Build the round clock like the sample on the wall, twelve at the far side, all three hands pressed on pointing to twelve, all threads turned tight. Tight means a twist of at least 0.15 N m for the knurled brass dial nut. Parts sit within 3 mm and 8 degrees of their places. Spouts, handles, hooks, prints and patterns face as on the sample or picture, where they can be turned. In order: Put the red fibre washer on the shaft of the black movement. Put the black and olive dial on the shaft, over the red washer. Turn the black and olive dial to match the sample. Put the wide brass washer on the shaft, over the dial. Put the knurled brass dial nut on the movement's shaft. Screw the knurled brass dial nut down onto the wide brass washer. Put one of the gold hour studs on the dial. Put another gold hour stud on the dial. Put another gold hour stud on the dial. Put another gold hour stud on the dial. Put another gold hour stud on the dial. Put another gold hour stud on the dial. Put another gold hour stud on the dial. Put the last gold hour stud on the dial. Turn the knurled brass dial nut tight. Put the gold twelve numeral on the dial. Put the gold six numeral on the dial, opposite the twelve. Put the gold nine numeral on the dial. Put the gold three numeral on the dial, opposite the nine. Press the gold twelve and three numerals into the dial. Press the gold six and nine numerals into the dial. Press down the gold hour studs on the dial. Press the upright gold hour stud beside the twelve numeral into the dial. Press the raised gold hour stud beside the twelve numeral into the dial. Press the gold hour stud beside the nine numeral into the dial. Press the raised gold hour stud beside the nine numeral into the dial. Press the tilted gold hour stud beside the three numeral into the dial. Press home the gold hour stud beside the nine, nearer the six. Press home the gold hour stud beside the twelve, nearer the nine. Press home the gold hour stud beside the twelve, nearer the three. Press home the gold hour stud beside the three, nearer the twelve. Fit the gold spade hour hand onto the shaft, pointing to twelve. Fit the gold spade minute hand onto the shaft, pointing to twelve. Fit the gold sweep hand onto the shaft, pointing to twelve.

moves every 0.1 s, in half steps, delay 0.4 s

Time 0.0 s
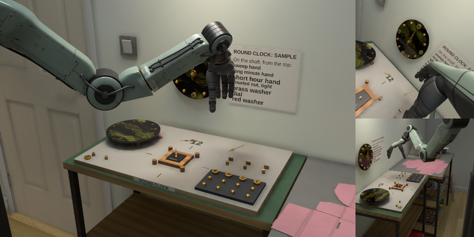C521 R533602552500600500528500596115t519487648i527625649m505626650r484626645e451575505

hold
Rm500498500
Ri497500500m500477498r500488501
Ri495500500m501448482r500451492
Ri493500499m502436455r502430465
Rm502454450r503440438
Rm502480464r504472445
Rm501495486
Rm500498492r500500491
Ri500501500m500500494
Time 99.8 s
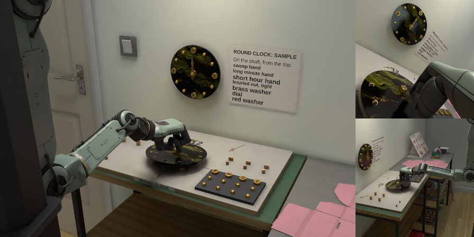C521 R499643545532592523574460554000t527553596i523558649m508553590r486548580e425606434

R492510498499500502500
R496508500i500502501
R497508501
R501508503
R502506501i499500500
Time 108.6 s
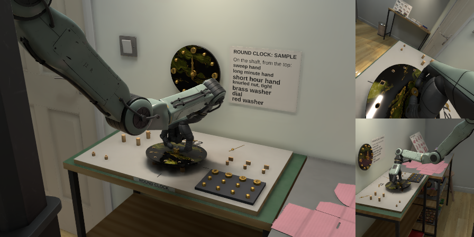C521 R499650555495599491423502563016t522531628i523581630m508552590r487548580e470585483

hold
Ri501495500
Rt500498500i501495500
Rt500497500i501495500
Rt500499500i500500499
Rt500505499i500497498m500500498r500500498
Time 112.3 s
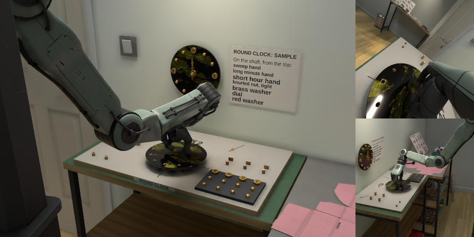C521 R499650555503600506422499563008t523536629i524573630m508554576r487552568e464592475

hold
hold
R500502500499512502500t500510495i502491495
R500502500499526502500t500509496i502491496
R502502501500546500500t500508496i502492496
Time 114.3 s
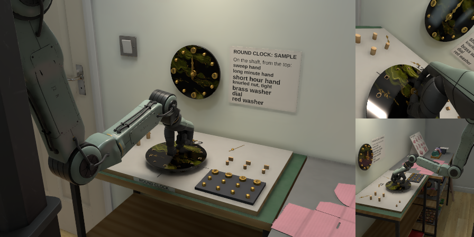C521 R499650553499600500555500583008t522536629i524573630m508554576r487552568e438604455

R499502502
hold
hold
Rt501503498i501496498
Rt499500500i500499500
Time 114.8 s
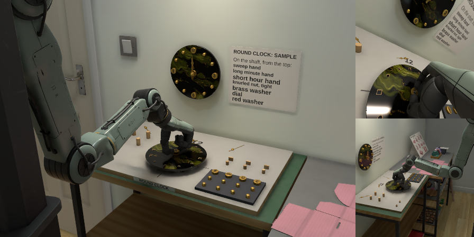C521 R499650553500600500581500558008t522536629i524573631m508554576r487552568e437604457

Rt500499500i500501500
hold
Rt501498500i500502500
R500502500
Rt500496500i499503500
Rt500497500
Rm500500501r500499501
Rt500502500i500502500m500499506r500498506
R500496500t500503500m500498509r500497508
R500492500m500498509r500498508
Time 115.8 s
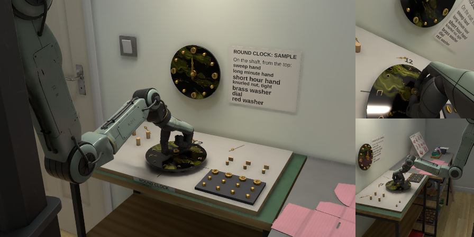C521 R499651553500600500581500559015t522531629i523577631m508554576r487552568e437604457

R500482500m500500507r500499506
R500472500m500501505
R500466500r500500502
R500464500
R500472500r500500501
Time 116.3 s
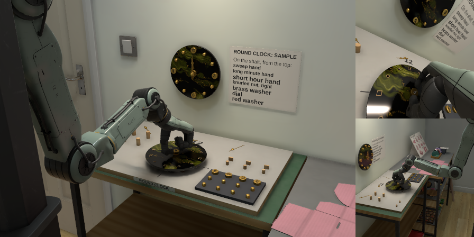C521 R499649553500600500581500559012t522533629i523578631m508551586r487548576e437604457

hold
R500498500
hold
hold
Rt505502501i499504502m500500501
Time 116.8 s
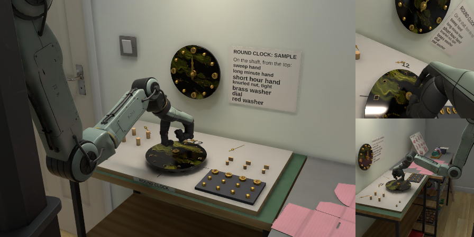C521 R499641553500600500581500559013t522534629i523579631m508552589r487548579e438603458

Rt530517502i499523509m499499518r500499508
Rt551538494i501555508m497535554r498510539
Rt552557477i510580487m497597552r494560563
Rt527565463i509561481m499621515r491612537
Rt499555464i509532482m501590482r493613495
Rt485535475i505511490r497568471
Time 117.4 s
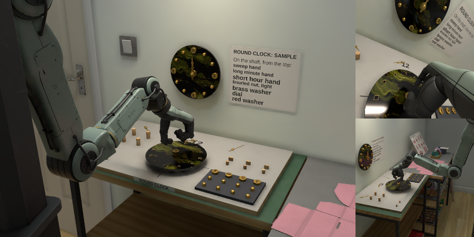C521 R499641553500600500581500558012t552549632i522605641m507554614r487547593e438603458

Rt488514490i501500500m500508494r500520483
Rt495493506i493474520m499476515r500498501
Rt494473516i489435534m499419519r503443523
Rt482457516i491405525m501385480r506394499
Rt467448503i497420509m503408447r508392454
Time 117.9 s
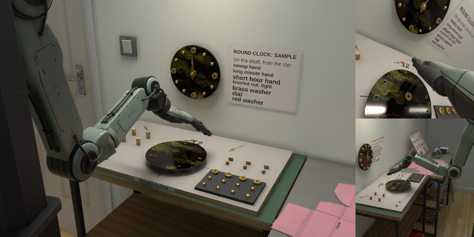C521 R499641553500600500581500558030t572623588i534668620m506677628r478670621e438603458

Rt466457494i500457498m502458446r506440435
Rt476472493m501492474
Rt487488497i500496499m501499491
Rt495497496
R498500499502500497500t498498498i501494498
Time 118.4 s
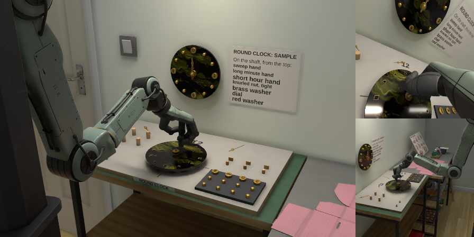C521 R499641553500600500581500558000t541567602i522565651m507553598r486549594e438603458

R495500497507500492500i501497499
R490498497511500485500t499499499i500497499
R488498497514500480500i500499500
R486500496516500477500
R486500496519500476500
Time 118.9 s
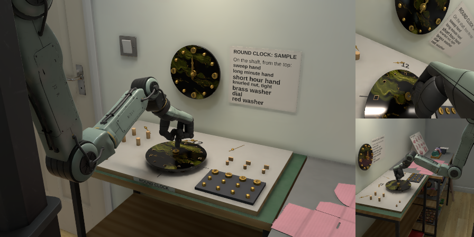C521 R499641553504600503581495558000t527553597i523559649m508552589r486548580e436604456

R487500495519500476500
R485500494517500475500
R484502495517500475500
R486504496519500476500
R488512497516500481500
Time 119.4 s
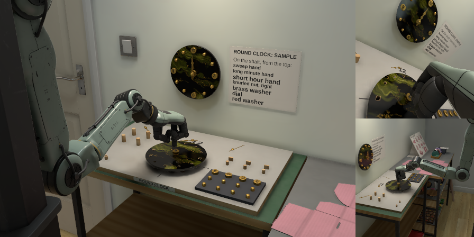C521 R496640552526595518577469555000t527553597i523558649m508552589r486548580e429606444

R489524498508498491500
R497526505502500497500
R510520515501500498500
R520512521
R526506515
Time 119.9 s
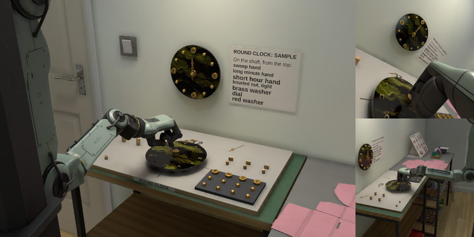C521 R493643552540587529570451551000t527553597i523558649m508552589r486548580e426606434

R526504506
R525502496
R522500485
R518500478
R508500475
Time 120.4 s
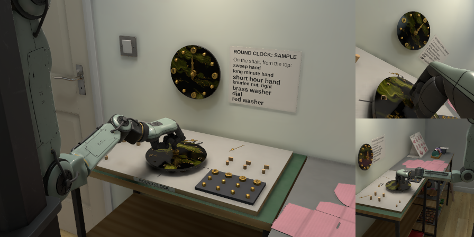C521 R498646556541586530570450551000t527553597i523558649m508552589r486548580e427606439

R496500475
R493500480i500497499
hold
R498502499i501496499
hold
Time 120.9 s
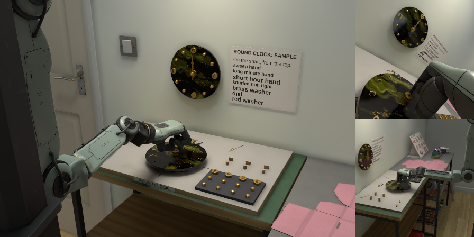C521 R501645551540587530570450551000t527553597i523560650m508552589r486548580e426606436

hold
R487496490i500496499
R477490484
R469490493i501496499
R468494507i500499500
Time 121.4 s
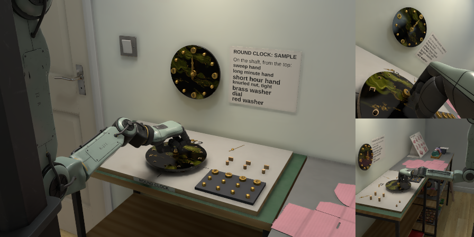C521 R501645549541587530570450551000t527553597i523559649m508552589r486548580e425606435

R476498521i500501500
R486504531i500501500
R501510533
R515512525i500502501
R522506518
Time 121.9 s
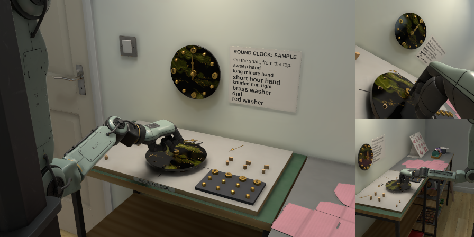C521 R494644549541586530570450551000t527553597i523556648m508552589r486548580e425606432

R524504510i499502501
R527504502
R526504492
R520502482
R512500475
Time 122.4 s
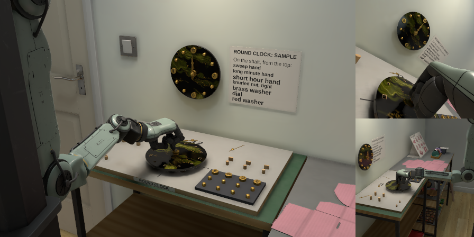C521 R497645556541586530570450551000t527553597i523557649m508552589r486548580e427606439

R502500473
R492500474
R484494476
R476490481
R471490494i500497499
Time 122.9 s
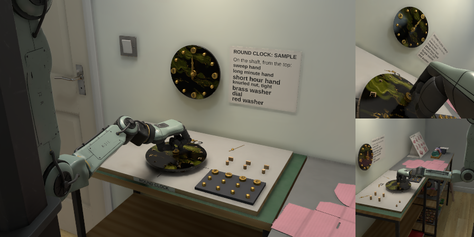C521 R502646551540587530570450551000t527553596i523561650m508552589r486548580e426606436

R468494507
R476498521i500499500
R486504531
R502510532
R515512525
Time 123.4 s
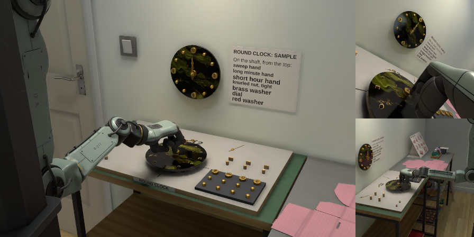C521 R495644548541586530570450551000t527553596i523558649m508552589r486548580e425606431

R521508519
R523504511
R527504502
R527504493i500502501
R522504483
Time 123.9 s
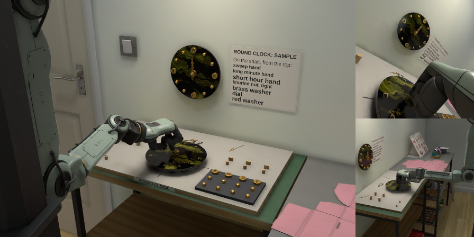C521 R496645555541586530570450551000t527553596i523556649m508552589r486548580e427606438

R513502473
R503498472
R492498474
R484494476i500498499
R474490480i500497499
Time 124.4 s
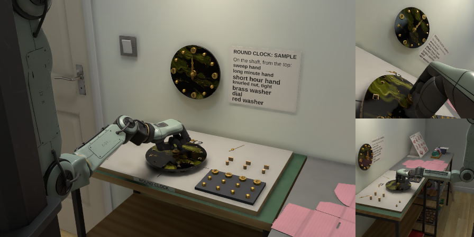C521 R502646553540587529570450551000t527553596i523560650m508552589r486548580e427606438

R469490493i500497499
R468496507i500498499
R476500521i500499500
R486504531
R502508532i500499500
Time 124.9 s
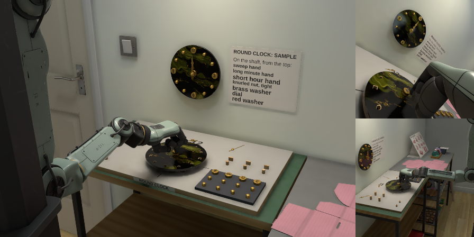C521 R497644547540587530570450551000t527553596i523558649m508552589r486548580e424606431

R517512526i500499500
R523508520
R523506511i500501500
R527506502
R528504491i500502501
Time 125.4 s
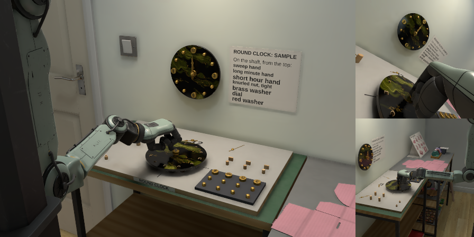C521 R495645554541586530570450551000t527553596i523556649m508552589r486548580e427606437

R523502481i499503501
R513502473
R501502470
R492500474i500499500
R495500485i500497499
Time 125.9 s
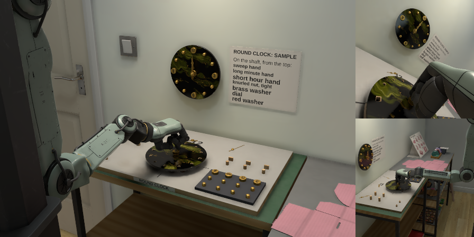C521 R501646555540587530570450551000t527553597i523558649m508552589r486548580e427606439

hold
hold
hold
R488494493i501496499
R477488489
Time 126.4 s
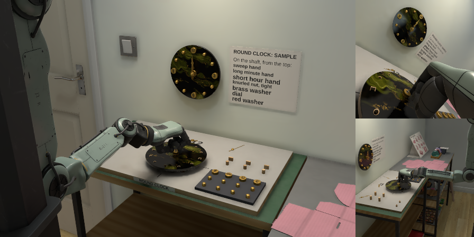C521 R501646549540586530570450551000t527553596i523561650m508552589r486548580e425606435

R470490496i501495498
R471494506
R480498518i499500500
R489504526i500502501
R502510529i500502501
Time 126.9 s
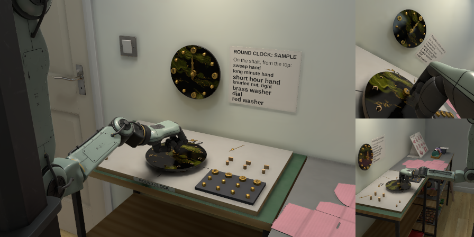C521 R497644548541587530570450551000t527553596i523557649m508552589r486548580e425606432

R514512524
R520508517
R521508508
R524508503
R525508494
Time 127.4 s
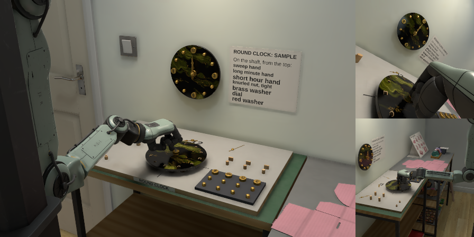C521 R495645554541586530570450551000t527553596i524557649m508552589r486548580e427606437

R519506483i499501500
R511504477i499500500
R502502473
R494502475
R484494479
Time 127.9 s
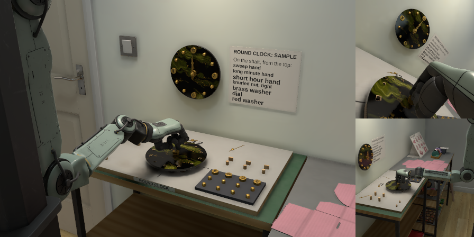C521 R501646554540587530570450551000t527553596i523560650m508552589r486548580e427606438

R478490482i500495498
R474490494i501494498
R474494505i500497499
R480498518i500499500
R489504526i500501500
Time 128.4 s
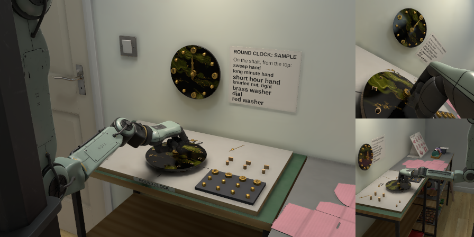C521 R498645548540587530570450551000t527553596i523558649m508552589r486548580e425606433

R500510528
R512514523
R520508517i500502501
R523506509
R525506501i499503501
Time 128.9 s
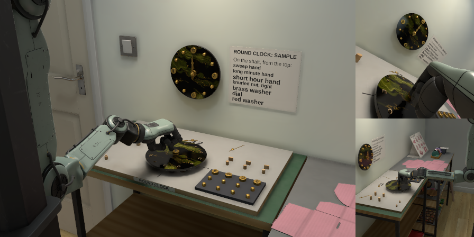C521 R495645554541586530570450551000t527552597i523556648m508552589r486548580e426606435

R525506494
R519506483
R511504477
R502502473
R494502475
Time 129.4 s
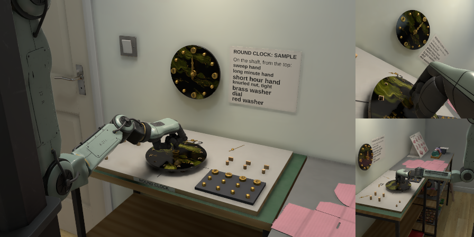C521 R500646555540586530570450551000t527553597i523559649m508552589r486548580e427606439

R495502485i501496499
Ri501495498
Ri501494498
hold
Ri502490497
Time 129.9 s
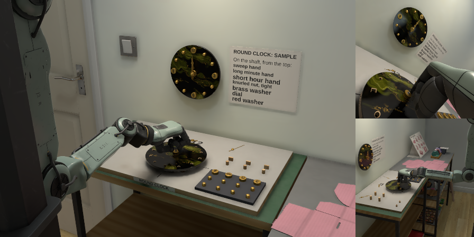C521 R501646550541586530570450551000t527553596i522562650m508552589r486548580e426606435

R495500497
R487496490i501494498
R478492487i501493497
R474492494i500495498
R472494504i500498499
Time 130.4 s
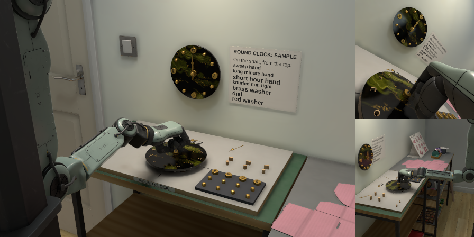C521 R501646550541586530570450551000t527553596i523560650m508552589r486548580e426606435

R478498517i500501500
R489504526i500502501
R502510529
R512512523
R519508516i499502501
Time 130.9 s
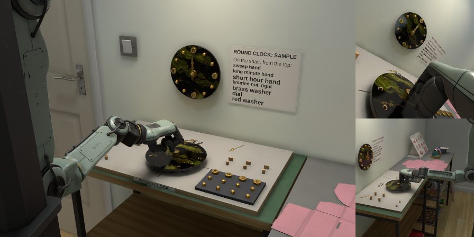C521 R494644551541586530570450551000t527552597i524555648m508552589r486548580e425606432

R523506509
R524508503
R525508494i500501501
R519506483i500501500
R511502477
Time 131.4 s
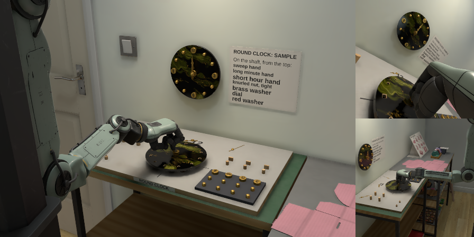C521 R498645556541586530570450551000t527553596i523557649m508552589r486548580e427606438

R502500473
R492502474
R484498476i500498500
R477492480
R475492492
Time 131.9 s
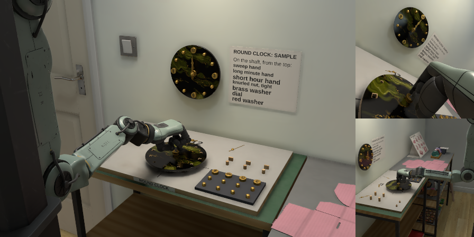C521 R501646552540586530570450551000t527553596i523559649m508552589r486548580e426606437

R474494505
R478498517
R487504527
R500510528
R514514524
